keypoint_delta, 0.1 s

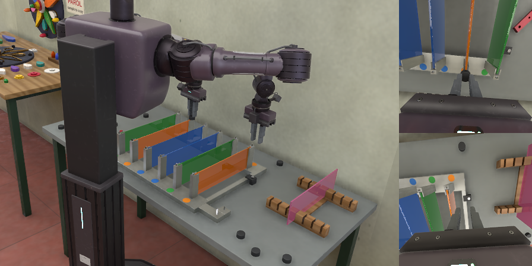R 254 710 1440, 0 100 0, 72 0 -69, 22. L 11 752 1746, 0 100 0, -73 0 69, 16. Base. Camera 891, 2 44 90, 100 -6 0

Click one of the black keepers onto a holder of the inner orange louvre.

R500500501501501499501501499 L500487500500500500500500500 B500500500
